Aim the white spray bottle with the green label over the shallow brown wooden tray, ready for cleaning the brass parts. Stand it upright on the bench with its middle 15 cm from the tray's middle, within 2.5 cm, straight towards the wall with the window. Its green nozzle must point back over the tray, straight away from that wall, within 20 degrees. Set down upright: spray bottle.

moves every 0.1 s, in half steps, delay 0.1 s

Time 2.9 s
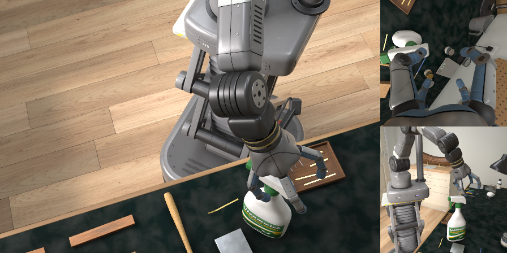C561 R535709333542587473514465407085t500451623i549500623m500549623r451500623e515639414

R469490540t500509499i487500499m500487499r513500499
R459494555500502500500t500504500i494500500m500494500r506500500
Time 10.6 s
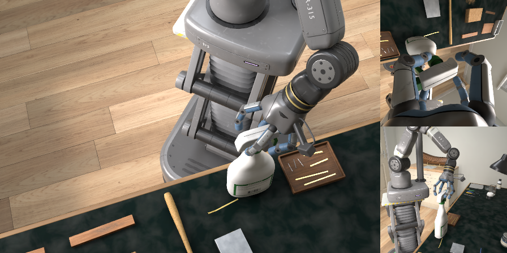C561 R523725364452587487421465550069t500459623i540500623m500541623r459500623e530635423

Rm500499500
R501490503t500492500i508500500m500506500r493500500
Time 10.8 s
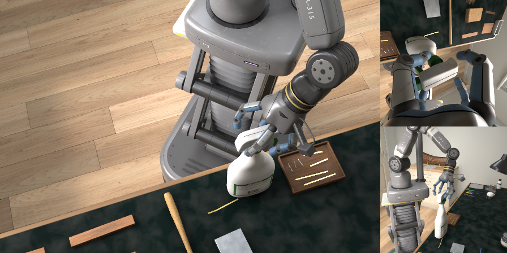C561 R523725364452587487421465550069t500460623i540500623m500542623r459500623e530635423

R506476505
R512456511t500489500i512500500m500511500r489500500
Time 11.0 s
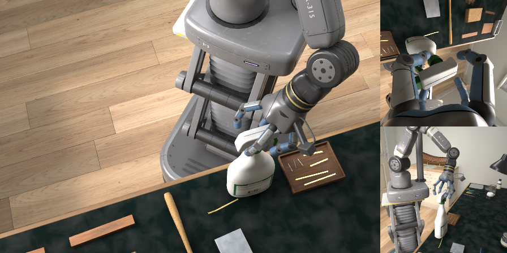C561 R524723364453587487421465550078t500454623i545500623m500545623r455500623e530634424

R520436519t500489500i512500500m500511500r489500500
R523424525t500491500i510500500m500510500r490500500
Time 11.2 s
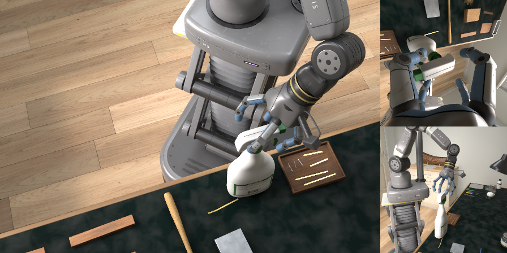C561 R526717365453587487421465550090t500448623i551500623m500551623r449500623e529632428

R522424531t500487500i513500500m500514500r486500500
R520432532t500492500i508500500m500509500r491500500
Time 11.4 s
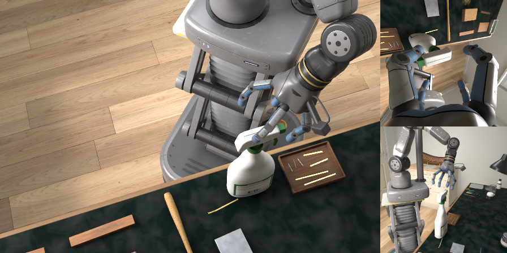C561 R529708369453587487421465550102t500442623i557500623m500557623r443500623e528630433

R515446528t500487501i515500500m500515500r485500500
R508464520t500492501m500511500
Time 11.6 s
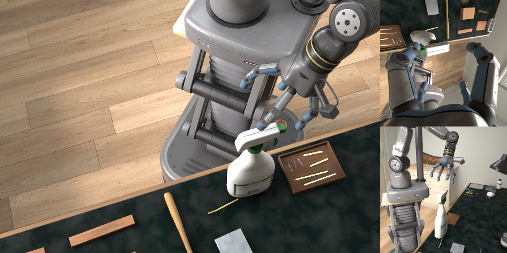C561 R530702372453587487421465550116t500435623i564500623m500564623r435500623e527629437

R504482511t500493500
Rt500496499
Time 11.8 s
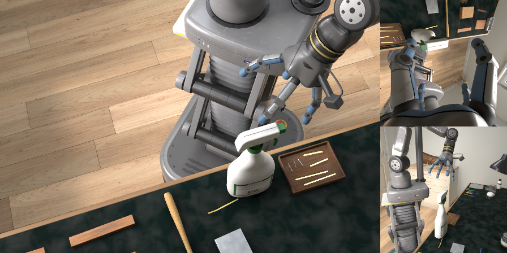C561 R531700373453587487421465550126t500430624i572500623m500572623r428500623e527628438

hold
R497500501
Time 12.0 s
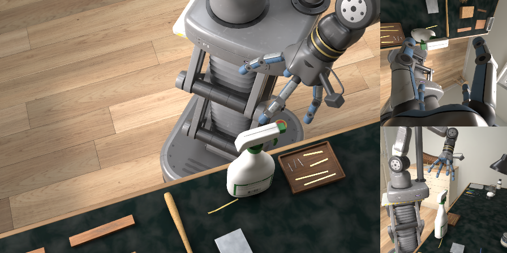C561 R531700373452587487421464550126t500427623i573500623m500573623r427500623e527628438

hold
hold
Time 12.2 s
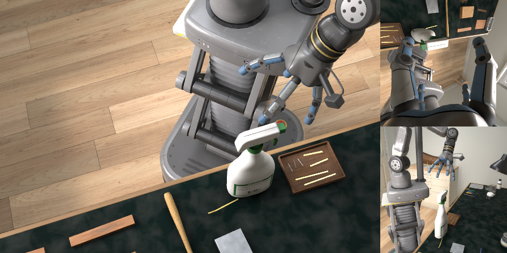C561 R531700373452587487421464550126t500427623i572500623m500573623r427500623e527628438

hold
hold
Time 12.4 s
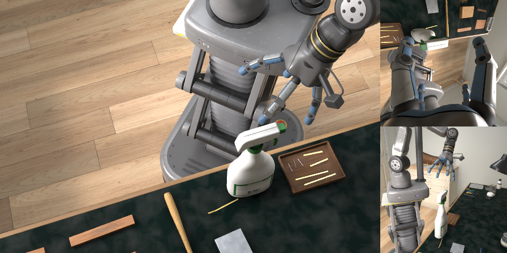C561 R531701373452587487421464550126t500427623i572500623m500573623r427500623e527628438

hold
hold
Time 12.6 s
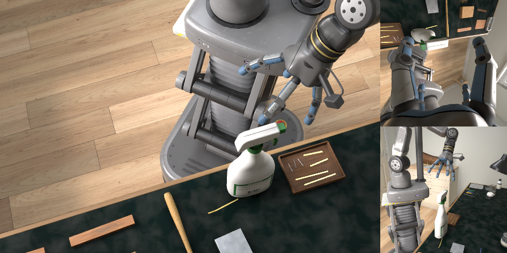C561 R531701373452587487421464550126t500427623i572500623m500573623r427500623e527628438

hold
hold
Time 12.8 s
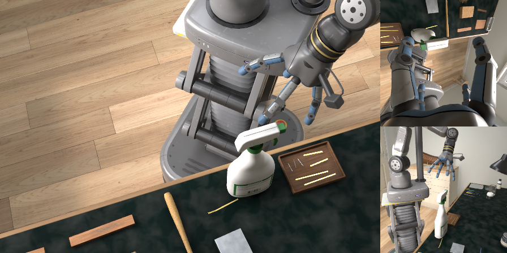C561 R531701373452587487421464550126t500427623i572500623m500573623r427500623e527628438

done
